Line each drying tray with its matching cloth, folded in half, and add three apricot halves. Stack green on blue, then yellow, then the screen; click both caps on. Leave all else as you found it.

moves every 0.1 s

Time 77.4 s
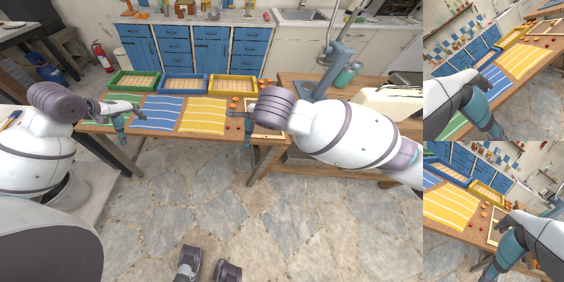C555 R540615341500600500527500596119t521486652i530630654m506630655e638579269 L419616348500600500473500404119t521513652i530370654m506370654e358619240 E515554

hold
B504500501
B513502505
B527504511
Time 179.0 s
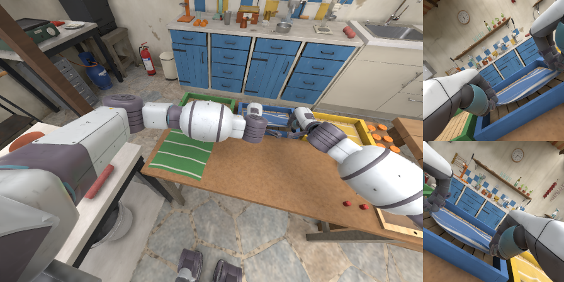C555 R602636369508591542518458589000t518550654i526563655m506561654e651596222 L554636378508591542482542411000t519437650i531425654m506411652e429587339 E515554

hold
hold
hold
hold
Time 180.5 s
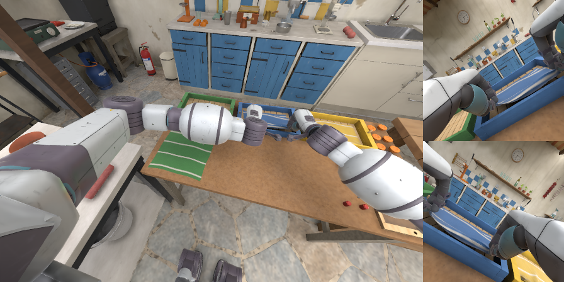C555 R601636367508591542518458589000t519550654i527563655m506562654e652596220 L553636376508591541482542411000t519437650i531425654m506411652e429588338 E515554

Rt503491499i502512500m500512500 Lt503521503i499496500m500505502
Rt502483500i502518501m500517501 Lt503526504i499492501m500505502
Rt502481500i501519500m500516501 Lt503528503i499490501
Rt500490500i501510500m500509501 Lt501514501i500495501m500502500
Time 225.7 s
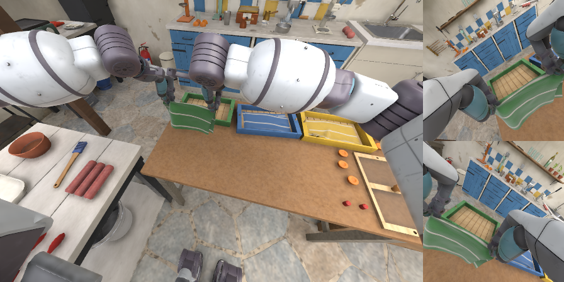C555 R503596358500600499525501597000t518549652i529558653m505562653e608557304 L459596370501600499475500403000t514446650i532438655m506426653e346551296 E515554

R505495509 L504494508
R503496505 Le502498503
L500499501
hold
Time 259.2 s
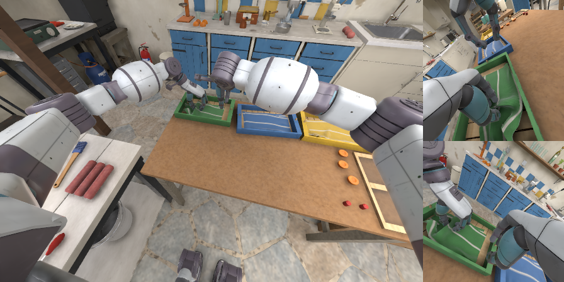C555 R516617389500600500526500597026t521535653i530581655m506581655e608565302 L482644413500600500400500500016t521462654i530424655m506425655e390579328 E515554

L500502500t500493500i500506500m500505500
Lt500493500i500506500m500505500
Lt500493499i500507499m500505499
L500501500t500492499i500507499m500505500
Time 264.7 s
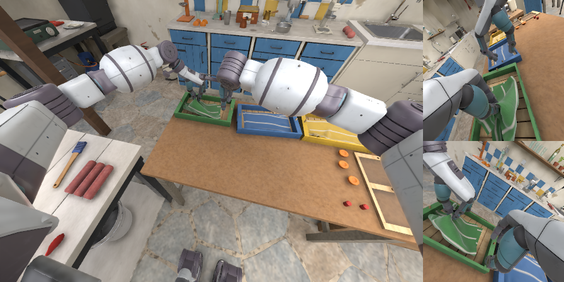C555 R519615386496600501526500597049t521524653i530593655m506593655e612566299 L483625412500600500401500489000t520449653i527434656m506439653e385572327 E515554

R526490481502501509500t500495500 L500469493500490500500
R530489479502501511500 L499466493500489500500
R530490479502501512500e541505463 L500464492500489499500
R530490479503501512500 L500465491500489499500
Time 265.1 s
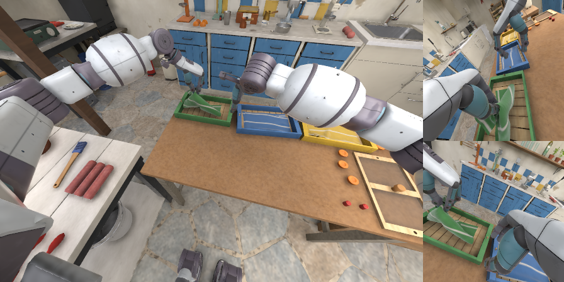C555 R530611378481598505527500596055t521521653i530596655m506596655e627568286 L482612409500600500403501474000t520449653i527434656m506439653e379567326 E515554

R529491479503500512500 L502465489501489498500
R527494479503500513500 L504466486501489497500
R526495479503500513500 L505466484502489496500
R525497479503500513500e531505455 L506468482502489495500e482487489
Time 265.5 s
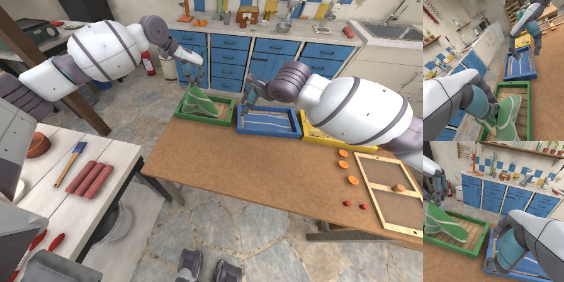C555 R540608370465593510527500596055t521521653i530596655m506596655e641571269 L484598404504600503409505459000t520449653i527434656m506439653e373562322 E515554

R525497480503500514500e530503453 L507469481503490494500
R525498480503500514500e527503452 L507469481503490494500
R524497480504500514500e525503451 L508469481503490495500
R523498480504500514500e522501452 L508470480503490495500
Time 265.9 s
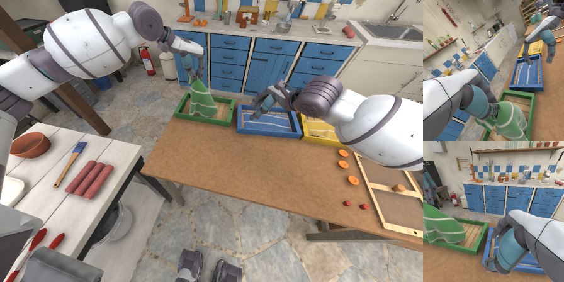C555 R549607362448584515527500596055t521521653i530596655m506596655e652572250 L487585396511599508416514447000t520449653i527434656m506439653e366557318 E515554

R523499481504500514500 L508471480503490495500
R521500483503500514500 L510472479503490494500
R517502484503500513500 L512475477503491495500
R513504487503500512500 L514479475503492496500
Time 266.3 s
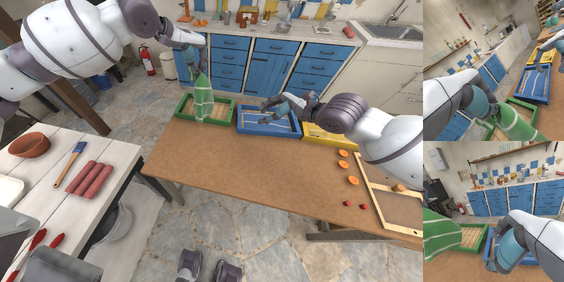C555 R556606355434573519527500596055t521521653i530596655m506596655e659572233 L491574388517597515425522437000t521449653i527434656m506440653e363555315 E515554

R510506489503500512500 L516481473503493496500
R508508491503500512500 L518484472503494496500
R506509492503500512500 L518484471503494496500
R505509492503500511500 L518485472503494497500
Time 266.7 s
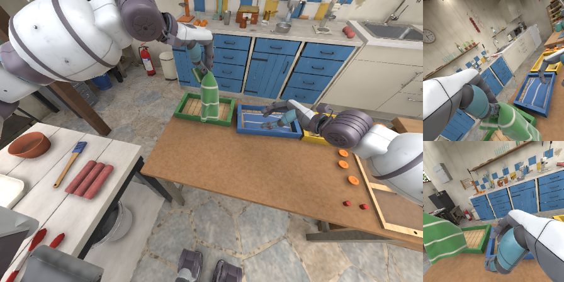C555 R558609352423560522527500596055t521521653i530596655m506596655e661574222 L498567376521596521433529432000t521449653i527434656m506440653e363554315 E515554

R505508493503500510500 L517486474503494497500
R505506494502500508500 L514489478503495497500e506497506
R504505496502500507500 L510492484502497498500
R502503497 L506495490501498499500
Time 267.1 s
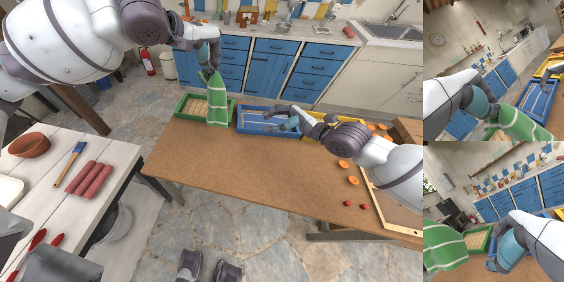C555 R559610350417551523527500596055t521521653i530596655m506596655e661574217 L503563368522594526438534429000t521449654i527434656m506440653e365553317 E515554

L503497495
R500500500500500501500
hold
hold
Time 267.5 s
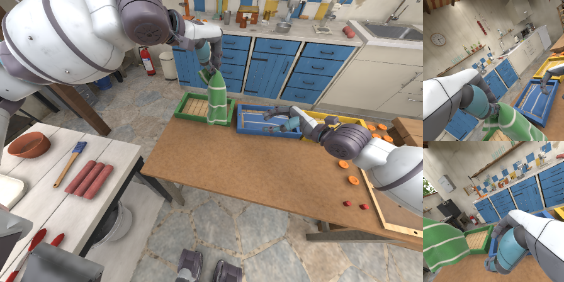C555 R560611349417550523527500596055t521521653i530596655m506596655e661575216 L504563368522594526439534429000t521449654i527434656m506440653e366553318 E515554

hold
hold
hold
hold
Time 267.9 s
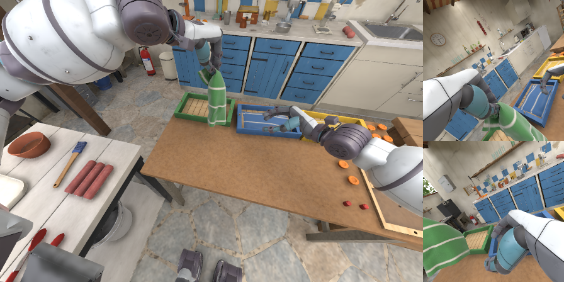C555 R560611349417550523527500596055t521521653i530596655m506596655e661575216 L504563368522594526439534429000t521449654i527434656m506440653e366553318 E515554

hold
hold
hold
hold
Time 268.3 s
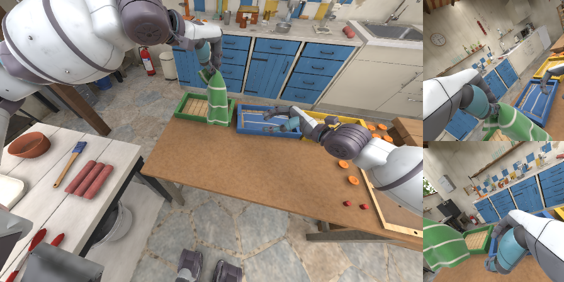C555 R560611349417550523527500596055t521521653i530596655m506596655e661575216 L504563368522594526439534429000t521449654i527434656m506440653e366553318 E515554

hold
hold
hold
hold
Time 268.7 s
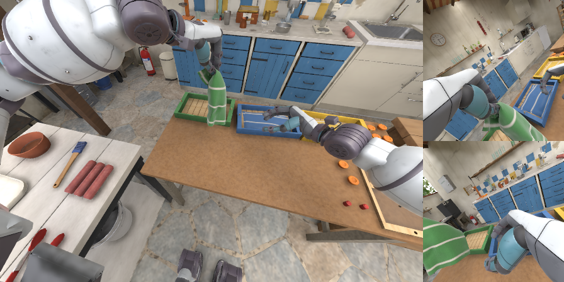C555 R560611349417550523527500596055t521521653i530596655m506596655e661575216 L504563368522594526439534429000t521449654i527434656m506440653e366553318 E515554

hold
hold
hold
hold
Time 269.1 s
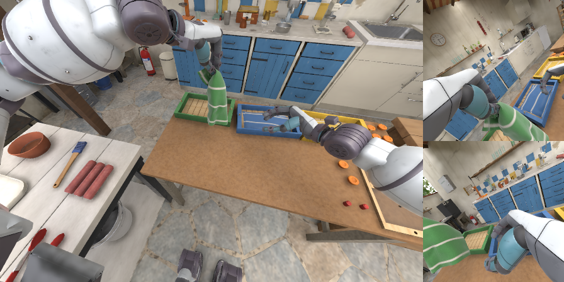C555 R560611349417550523527500596055t521521653i530596655m506596655e661575216 L504563368522594526439534429000t521449654i527434656m506440653e366553318 E515554

hold
hold
hold
hold
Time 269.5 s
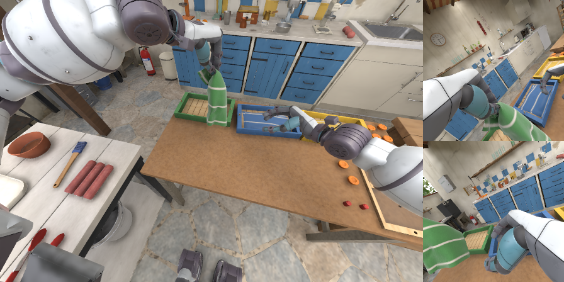C555 R560611349417550523527500596055t521521653i530596655m506596655e661575216 L504563368522594526439534429000t521449654i527434656m506440653e366553318 E515554

hold
hold
hold
hold
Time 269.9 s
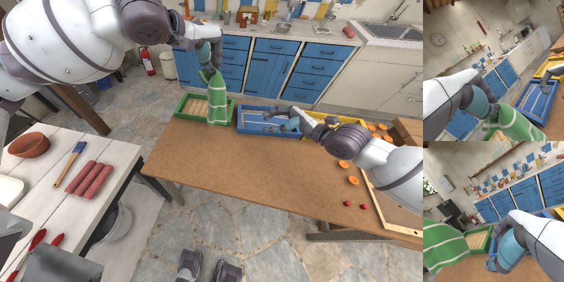C555 R560611349417550523527500596055t521521653i530596655m506596655e661575216 L504563368522594526439534429000t521449654i527434656m506440653e366553318 E515554

hold
hold
hold
hold
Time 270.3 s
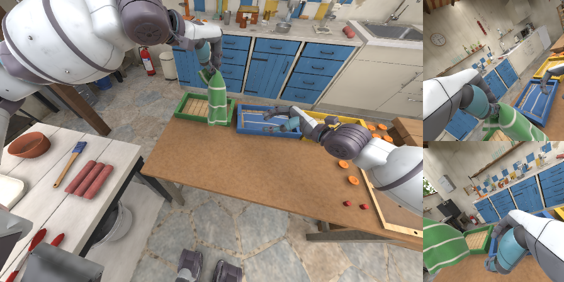C555 R560611349417550523527500596055t521521653i530596655m506596655e661575216 L504563368522594526439534429000t521449654i527434656m506440653e366553318 E515554

hold
hold
hold
hold
hold
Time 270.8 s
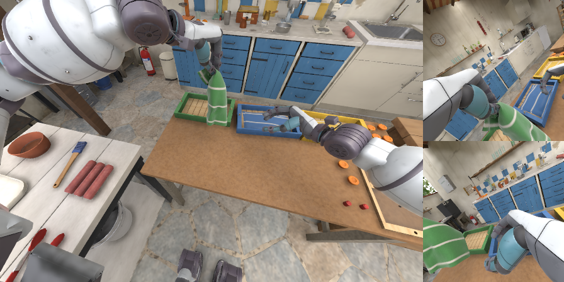C555 R560611349417550523527500596055t521521653i530596655m506596655e661575216 L504563368522594526439534429000t521449654i527434656m506440653e366553318 E515554

Rt500497500i500503500m500503500 L501499500
R502500500500501502500t500493500i500506500m500506500 L502496500500499499500
R505499502501502505500t500493500i500507500m500507500 L505490501499497498500
R509498503501502508500 L507484501498495497500
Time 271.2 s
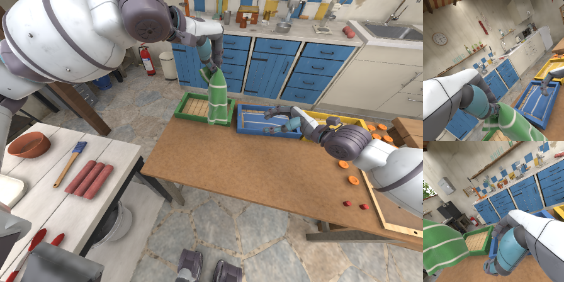C555 R561610350415546525529501596068t521514653i530602655m506602655e661575215 L505560368523594525441534427000t521449654i527434656m506440653e367553319 E515554

R513496504502503511500m500502500 L511477502498493496500
R515496504502504513500 L513473502498492495500
R516497505503504514500 L514470502497492495500
R515495505503504515500 L514470502497491495500
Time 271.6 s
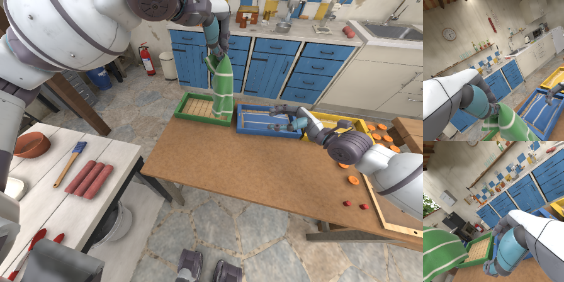C555 R566608352410530530533503594070t521513653i530603655m506603655e661575212 L510549368527593524451535420000t521450654i527434656m506440653e374551325 E515554

R515496505502504515500 L514470502497491495500e523488518
R514496505502504515500 L514471502497491495500e523487517
R514496506503504515500 L516471501498491495500e523486517
R512497506502504515500 L518473501498491494500
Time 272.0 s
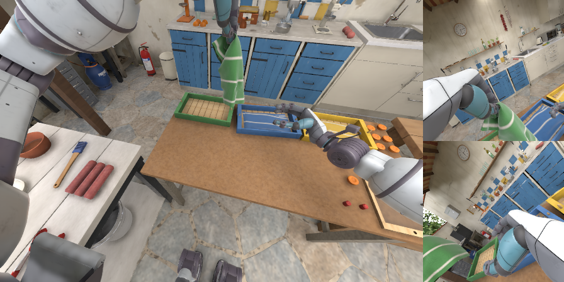C555 R572605354407510536537507593070t521513653i530603655m506603655e662575211 L517538369531592524464535413000t521450654i527433656m506440653e383547332 E515554

R510497506502503514500 L522476501499491494500
R508497507502503514500 L524477501499490493500
R505497507503504514500 L527479501499490493500
R504497508502504514500 L527479500500490493500
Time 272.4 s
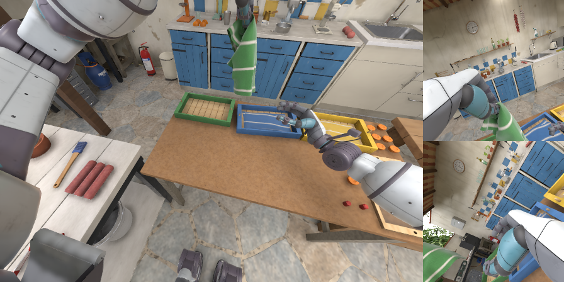C555 R574603357409490540539512591070t521513653i530603655m506603655e660579212 L527529369537589526479535409000t521450654i527433656m506440653e396543339 E515554

R504496507502504514500 L528480500500490493500
R504496507502504514500 L528480500500490493500e537486514
R504498507502504513500 L528480500500490493500
R504496508502504513500 L528479500500490493500
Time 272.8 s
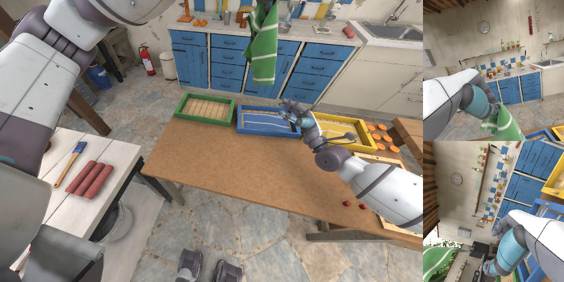C555 R577601361415473544541517590070t521513653i530603655m506603655e657586213 L538520369541586531496536407000t521450654i527433656m506440653e411538345 E515554

R503496508502504514500 L528480500499490493500
R503497507502504514500 L528481500499490494500
R503497507502503512500 L524483500500491494500
R502497505502503510500 L520486500500493495500e527487504
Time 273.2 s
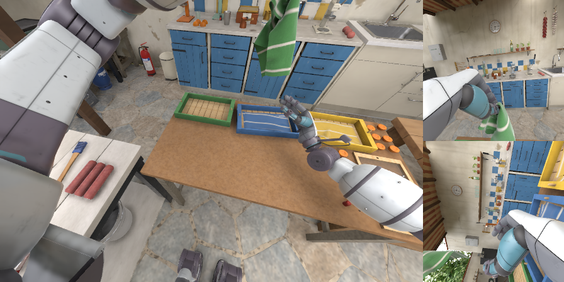C555 R578599363423457547542521588070t521513653i530603655m506603655e654592215 L548513369544582536511534407000t521450654i527433656m506440653e427534348 E515554

R501497503 L512490500500495497500
R500498502501501503500 L506494500501497498500
R500499501 L502498500501499499500
R499501500500500501500
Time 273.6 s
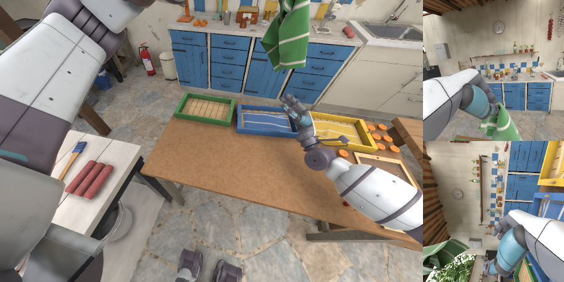C555 R578598364425453547542522588070t521513653i530603655m506603655e653595216 L551511370545581537515535407000t521450654i527433656m506440653e432531349 E515554

hold
hold
hold
hold
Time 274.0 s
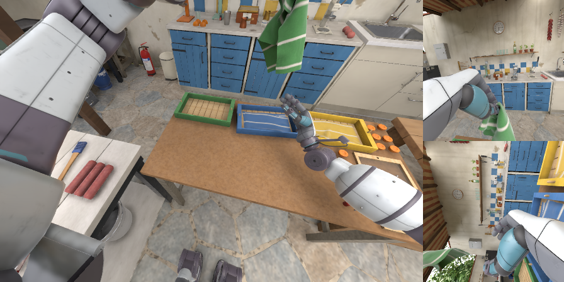C555 R578598364426453548542522588070t521513653i530603655m506603655e653595216 L551511370545581537515535407000t521450654i527433656m506440653e432531349 E515554

hold
hold
hold
hold
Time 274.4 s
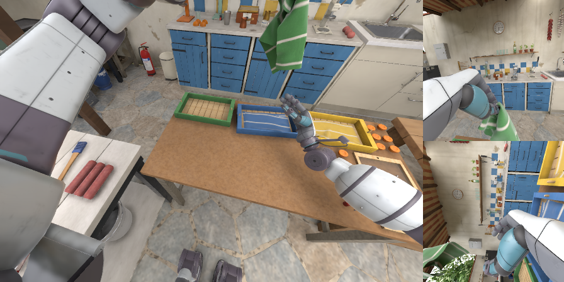C555 R578598364426453548542522588070t521513653i530603655m506603655e653595216 L551511370545581537515535407000t521450654i527433656m506440653e432531349 E515554

hold
hold
hold
hold
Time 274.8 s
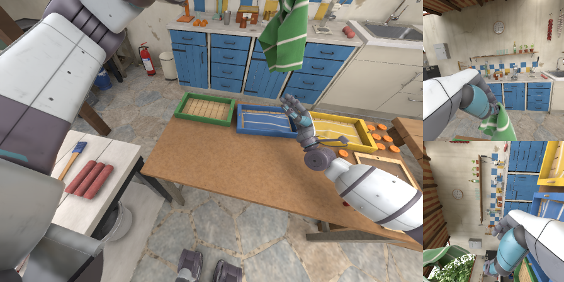C555 R578598364426453548542522588070t521513653i530603655m506603655e653595216 L551511370545581537515535407000t521450654i527433656m506440653e432531349 E515554

hold
hold
hold
hold
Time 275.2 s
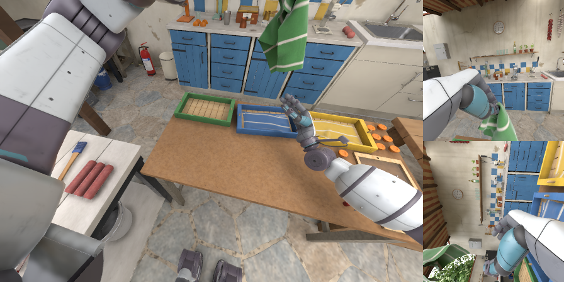C555 R578598364426453548542522588070t521513653i530603655m506603655e653595216 L551511370545581537515535407000t521450654i527433656m506440653e432531349 E515554

hold
hold
hold
hold
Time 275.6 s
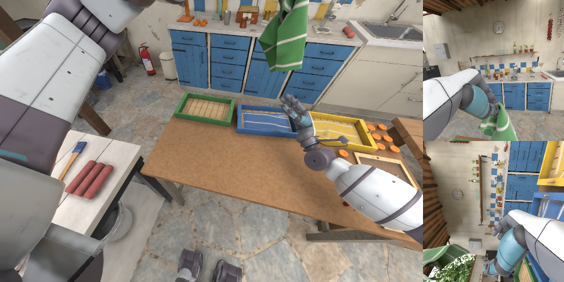C555 R578598364426453548542522588070t521513653i530603655m506603655e653595216 L551511370545581537515535407000t521450654i527433656m506440653e432531349 E515554

hold
hold
hold
hold
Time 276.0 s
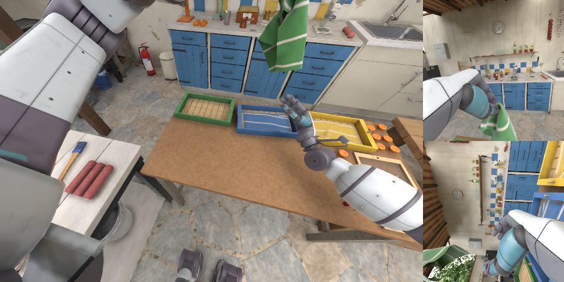C555 R578598364426453548542522588070t521513653i530603655m506603655e653595216 L551511370545581537515535407000t521450654i527433656m506440653e432531349 E515554

hold
hold
hold
hold
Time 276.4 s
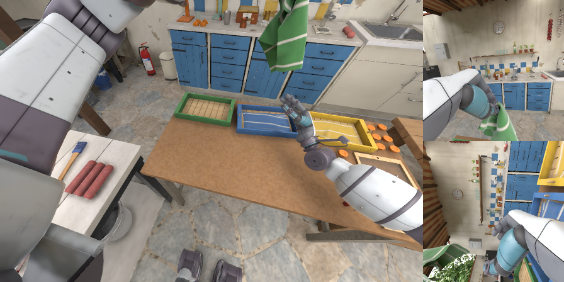C555 R578598364426453548542522588070t521513653i530603655m506603655e653595216 L551511370545581537515535407000t521450654i527433656m506440653e432531349 E515554

hold
hold
hold
hold
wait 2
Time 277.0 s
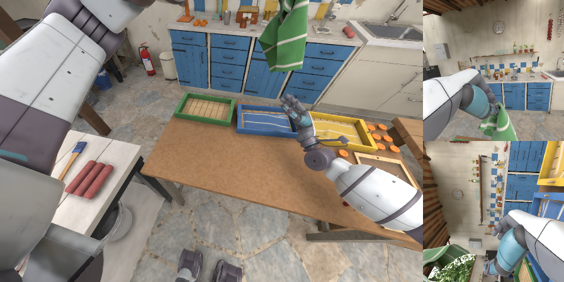C555 R578598364426453548542522588070t521513653i530603655m506603655e653595216 L551511370545581537515535407000t521450654i527433656m506440653e432531349 E515554

hold
hold
R500499501t500503500i500498500m500498500
R499497502501500500500t500506500i500495500m500495500
R497492505504500500500i500495500m500495500
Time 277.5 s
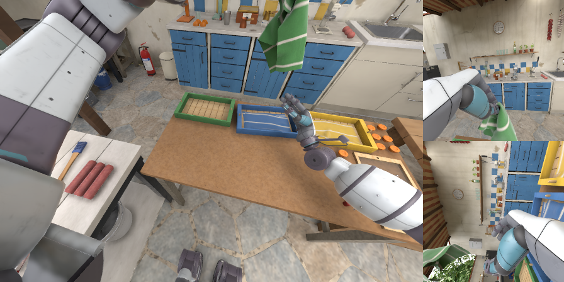C555 R578597365425453547542522588063t521517653i530600655m506600655e653595217 L551511370545581537515535407000t521450654i527433656m506440653e432531349 E515554

R496487509507500499500t500504500i500495500m500495500
R495481513509500499500t500504500i500495500m500495500e495503518
R494477515511500499500t500501500i500498500m500499500e494503522
R492475515512500499500t501510499i500494499m500497499e492504524
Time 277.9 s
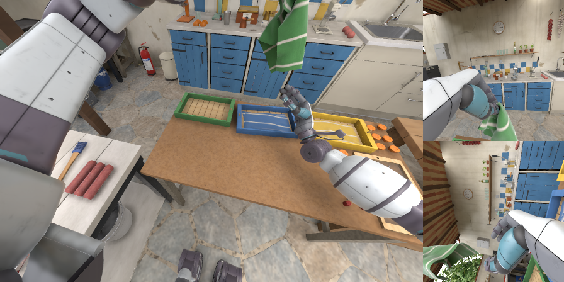C555 R576589369425448540542509590055t521520653i530595655m506596655e651596223 L551511370545581537515535407000t521450654i527433656m506440653e432531349 E515554

R492475516512500499500t500501500i500499500m500499500
R493476515511500499500t500504500i500496500m500497500
R492479514510500500500t500497500i500502500m500500501
R490482512507500500500t500498500i500501500
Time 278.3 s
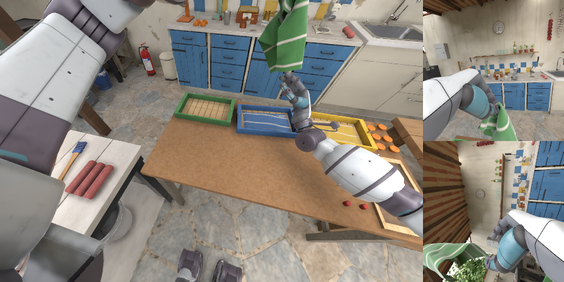C555 R573580375424444532542495591049t522524653i530593654m506594655e647598232 L551511370545581537515535407000t521450654i527433656m506440653e432531349 E515554

R488484510504500500500m500501500
R487487507
R487488506501500500500
R486490505
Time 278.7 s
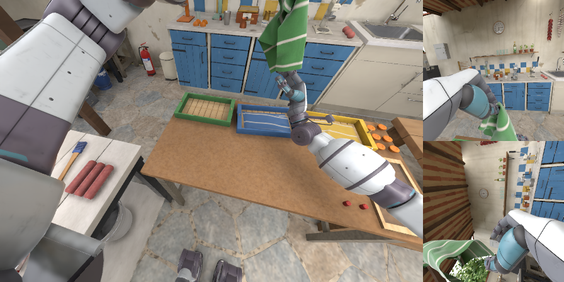C555 R568575378424443530542492590051t521522653i530594654m506594655e645600237 L551511370545581537515535407000t521450654i527433656m506440653e432531349 E515554

R486490505
R488492505
R491493504
R494495502
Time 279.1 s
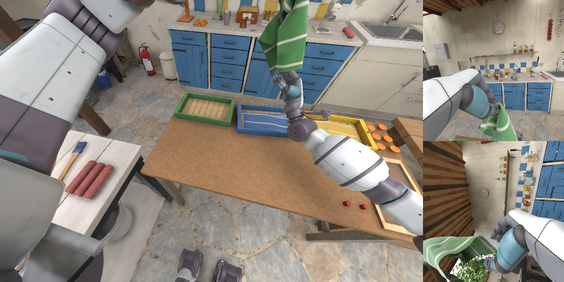C555 R563572380424443530542492590051t521522653i530594654m506594655e642602240 L551511370545581537515535407000t521450654i527433656m506440653e432531349 E515554

R497497501
R499499500
hold
hold
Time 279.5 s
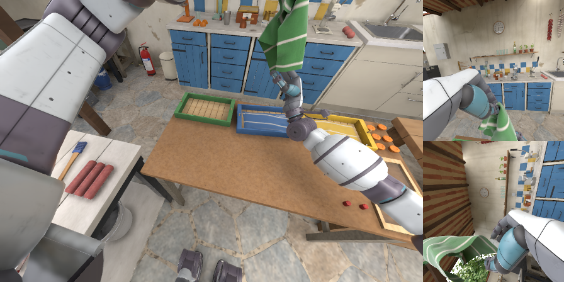C555 R563571380424443530542492590051t521522653i530594654m506594655e642602240 L551511370545581537515535407000t521450654i527433656m506440653e432531349 E515554

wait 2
Rt500503500i500497500m500496500
Rt500505500i500496500m500495500
Ri500496500m500495500
Rt500504500i500496500m500495500
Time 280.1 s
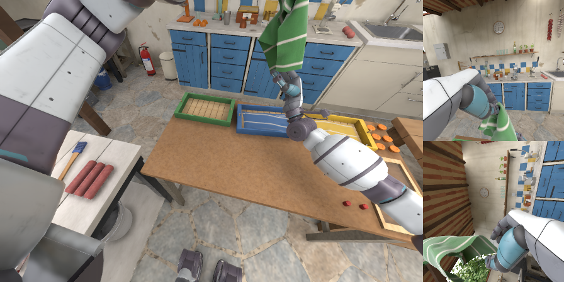C555 R563571380424443530542492590042t522527653i530590654m506589655e642602240 L551511370545581537515535407000t521450654i527433656m506440653e432531349 E515554

Rt500503500i500496500m500495500
Rt500503500i500496500m500495500
Rt500503500i500496500m500495500
Rt500503500i500496500m500495500
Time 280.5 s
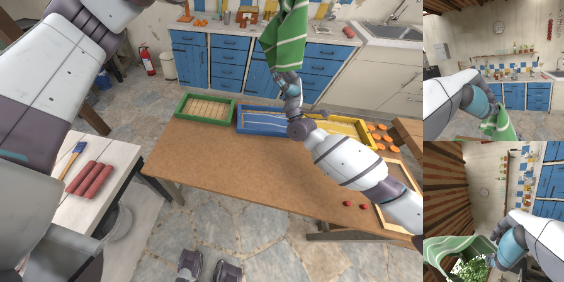C555 R563571380424443530542492590033t522530653i529584654m506582655e642602240 L551511370545581537515535407000t521450654i527433656m506440653e432531349 E515554

Rt500503500i500496500m500495500
Rt500504500i500496500m500495500
Ri500496500m500495500
Rt499504500i500496500m500495500
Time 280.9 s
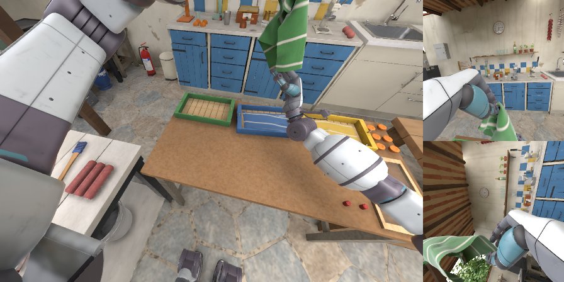C555 R563571380424443530542492590023t522534653i529579654m506576655e642602240 L551511370545581537515535407000t521450654i527433656m506440653e432531349 E515554

Rt499504500i500496500m500494500
Rt500504500i500496500m500494500
Rt500504500i500496500m500494500
Rt500504500i500496500m500494499
